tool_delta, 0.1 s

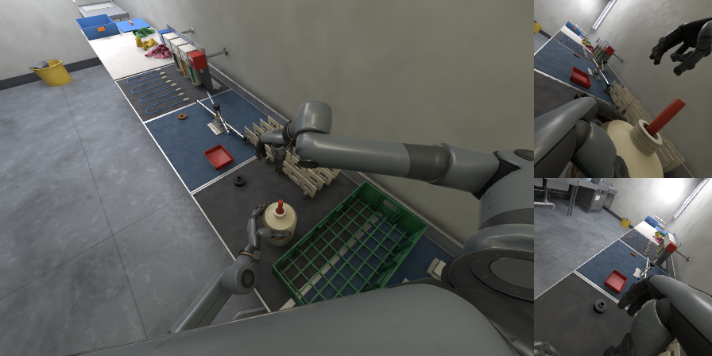R 8 456 408, -6 100 -5, -64 0 77, 57, tips 17 10 124, 27 83 125, 6 83 125, -13 41 67. L 31 611 296, 81 22 54, 55 0 -83, 96, tips 17 21 118, 28 -99 125, 6 -103 125, -17 -102 122. Base. Head -10 53. Camera 1562, 0 80 60, 100 0 0

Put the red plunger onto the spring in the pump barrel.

R496497500500500500499t500500500i500500500r500500499 L498503502499499501494t495491502i501508502m501511501r500503501 B500500502 E501500
